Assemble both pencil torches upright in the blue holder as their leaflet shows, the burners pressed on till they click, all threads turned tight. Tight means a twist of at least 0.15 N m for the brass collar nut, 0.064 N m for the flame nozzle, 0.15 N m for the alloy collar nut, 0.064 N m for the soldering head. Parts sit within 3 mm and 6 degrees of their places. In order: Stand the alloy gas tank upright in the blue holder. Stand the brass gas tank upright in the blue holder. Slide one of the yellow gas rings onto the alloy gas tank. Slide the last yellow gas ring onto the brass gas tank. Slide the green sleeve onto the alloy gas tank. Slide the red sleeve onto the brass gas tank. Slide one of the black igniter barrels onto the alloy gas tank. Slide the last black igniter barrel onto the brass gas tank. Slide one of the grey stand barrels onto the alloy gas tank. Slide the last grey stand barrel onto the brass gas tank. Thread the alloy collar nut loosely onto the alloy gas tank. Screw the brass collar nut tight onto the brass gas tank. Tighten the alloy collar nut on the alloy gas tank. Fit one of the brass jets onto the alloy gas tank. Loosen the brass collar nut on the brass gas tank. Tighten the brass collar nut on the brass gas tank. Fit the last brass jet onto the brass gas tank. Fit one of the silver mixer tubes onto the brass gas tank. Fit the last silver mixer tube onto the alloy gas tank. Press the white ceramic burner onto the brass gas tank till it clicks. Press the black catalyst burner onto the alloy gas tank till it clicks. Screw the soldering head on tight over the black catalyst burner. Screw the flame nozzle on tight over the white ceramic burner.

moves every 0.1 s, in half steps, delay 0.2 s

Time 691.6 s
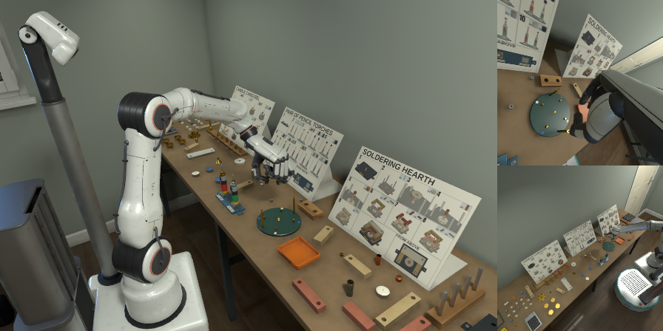C529 R511667512495598481598501478010t525543654i525588656m509561605r486557593l470556585e433567440

R560514442495476497500i500501500
R559514440493476498500
R559514440493476498500
R559514440493476498500
R558512443495476495500
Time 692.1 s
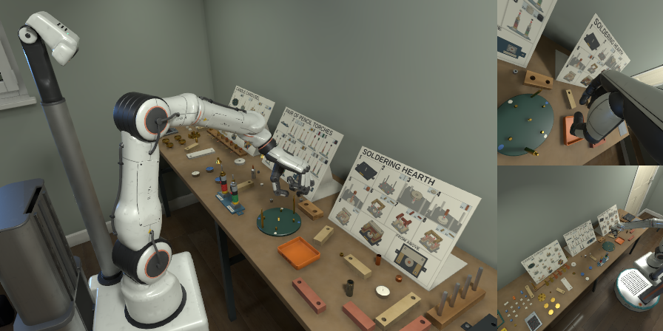C529 R528671496499597474600501501010t525544655i525589657m509562605r486557594l470556584e434566434

R560514442495476495500
R559514440495476495500
R558514441495476495500
R556512443495476495500
R553516446495478495500
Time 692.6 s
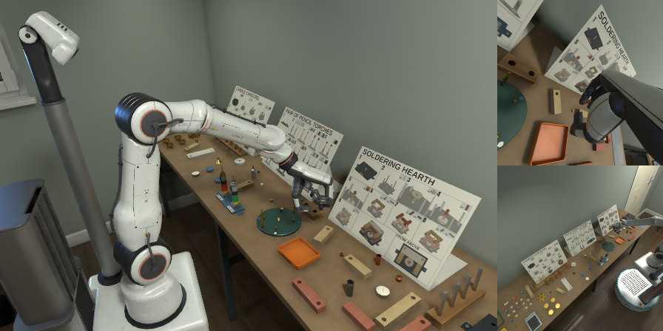C529 R544676480506595470597501524010t525544655i525589657m509562605r486557594l470556584e436566430

R548520451495480495500
R541524459495484495500
R533530467497486495500
R525538475497490497500
R516548482500494498500
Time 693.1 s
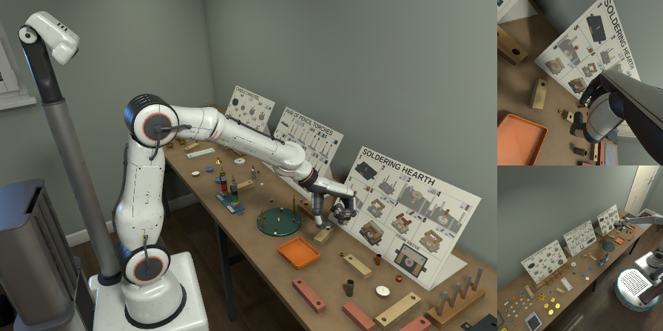C529 R556681468514594467591501541010t525544655i525589657m509562605r486557594l470556584e441566429

R510554489500496498500
R504552493
R503548497
R500544498
R498540499
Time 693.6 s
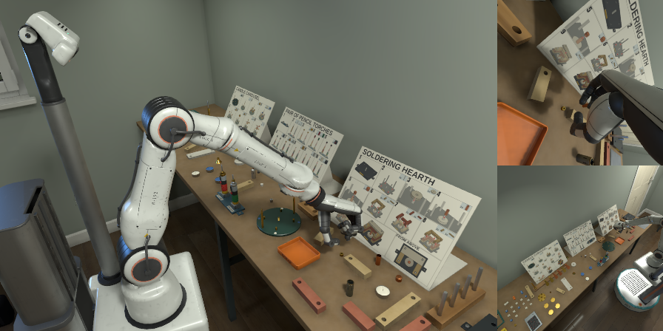C529 R561696464516593467589501546010t525544655i525589657m509562605r486557594l470556584e450570432

R500532500
R500522500
hold
hold
hold
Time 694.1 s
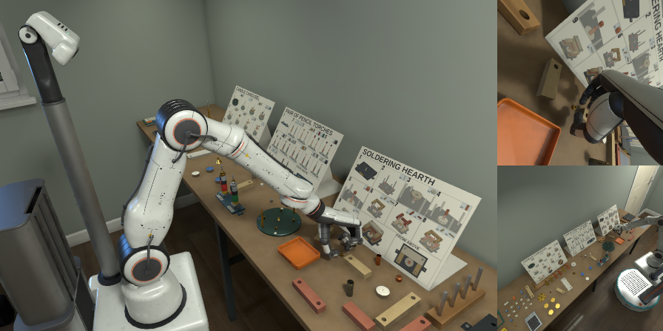C529 R561706464517593467589500546010t525544655i525589657m509562605r486557594l470556584e455572434

hold
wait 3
R502504501t500501500i500499500
R506510507
R503514505
R500512502
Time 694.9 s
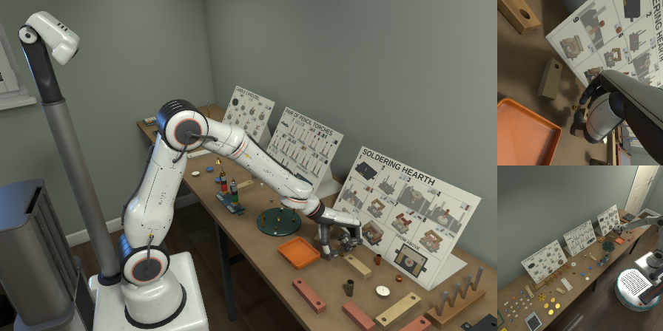C529 R562706465517593467589500546010t525544655i525589657m509562605r486557594l470556584e456573435

R498506500
hold
R498500499
hold
hold
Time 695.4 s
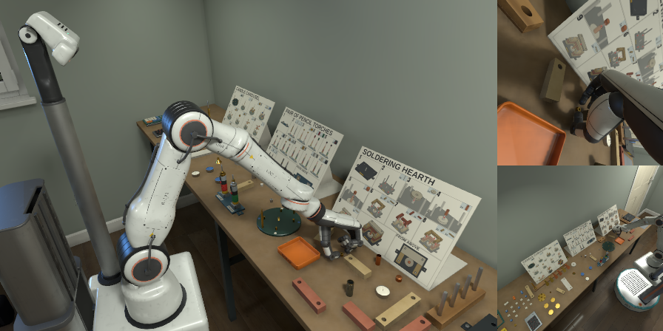C529 R562708466517593467589500546009t525545655i525588657m509561605r486557594l470556584e457574436

Ri499500500
hold
hold
Rt500505500i501495500
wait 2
Rt499503500i500495500
hold
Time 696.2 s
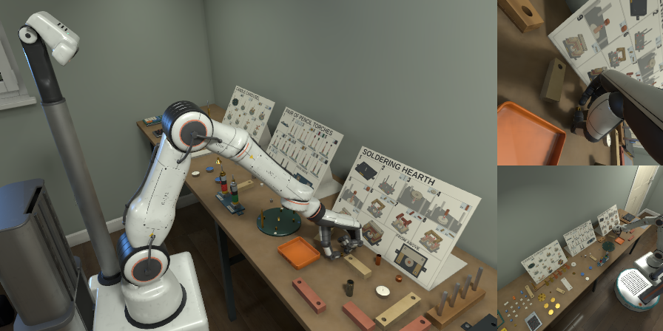C529 R562708466517593467589500546004t525548655i525585656m509561605r486557594l470556584e457574436

Rt500502500i500496501
Rt500503500i500496501
Rt500500499i500499499r500500499
Rt501502498i501498498m500500496r500501496l500500498
Rm500499495r500500496l501500496
